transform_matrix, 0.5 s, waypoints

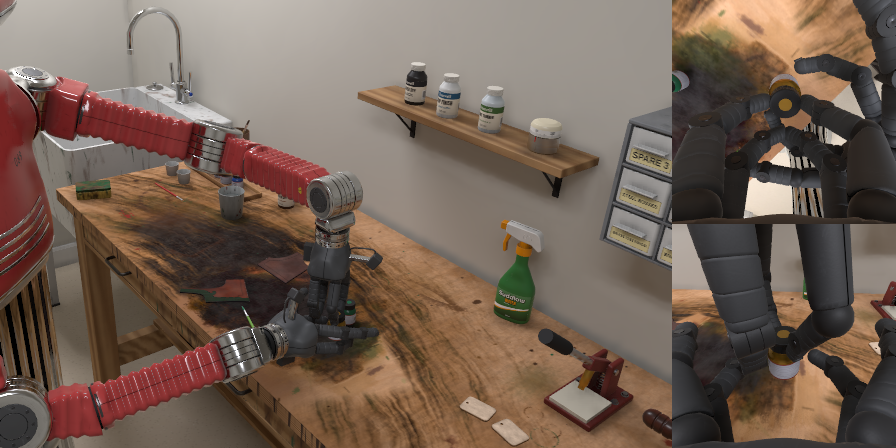R 648 82 142, 60 78 -17, 79 -61 0, 126, tips 18 -87 141, 18 89 138, -18 32 146, -18 -33 146. L 632 87 152, 0 0 -100, -15 -99 0, 23, tips 18 20 145, 18 -19 145, -18 -3 146, -18 6 146. Camera 722 -995 874, -7 89 -45, 99 10 5
right matrix: 0.103 0.795 0.598 0.648 0.138 -0.607 0.783 0.082 0.985 0.002 -0.172 0.142; gripper: 0.126; thumb: 0.018 -0.087 0.141; index: 0.018 0.089 0.138; middle: -0.018 0.032 0.146; ring: -0.018 -0.033 0.146
left matrix: 0.989 -0.151 -0.002 0.632 -0.151 -0.989 0.004 0.087 -0.002 -0.004 -1.000 0.152; gripper: 0.023; thumb: 0.018 0.020 0.145; index: 0.018 -0.019 0.145; middle: -0.018 -0.003 0.146; ring: -0.018 0.006 0.146

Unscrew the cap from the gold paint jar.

right matrix: 0.102 0.795 0.598 0.648 0.137 -0.607 0.783 0.083 0.985 0.002 -0.171 0.142; thumb: 0.018 -0.085 0.141; index: 0.018 0.092 0.137
left matrix: 0.439 -0.899 0.000 0.642 -0.899 -0.439 0.001 0.100 -0.001 0.000 -1.000 0.152; gripper: 0.008; thumb: 0.018 -0.010 0.130; index: 0.018 0.022 0.121; middle: -0.018 0.038 0.113; ring: -0.018 -0.034 0.115
